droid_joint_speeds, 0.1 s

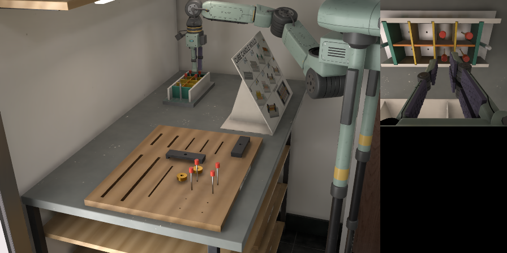R joints 45 112 -89 73 -69 97 15, 810 -69 121, -1 0 -100, 25 -97 0, 20. Torso joints 616. Base. Camera -237 1438 690, 53 -74 -42, -82 -57 -3

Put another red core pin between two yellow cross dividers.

[-0.01, 0.01, 0.00, 0.02, 0.00, 0.00, 0.02, 0.83, 0.000, -0.004, 0.009, 0.03]
